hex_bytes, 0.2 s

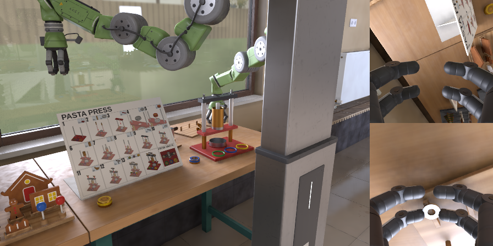R 175 495 1627, 0 100 0, -88 0 -48, 11, tips 18 -15 129, 18 12 128, -18 17 130, -18 -18 130. L -453 125 1063, -1 100 -1, 21 -1 -98, 29, tips 19 23 131, 18 -23 131, -18 -23 131, -18 23 130. Base. Camera 509, -1 28 96, 100 2 0

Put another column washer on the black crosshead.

83C8726D1800800800E968008008008008008008008008008008008008007FB801800800800C41800800800800800800800800800800800800800800800
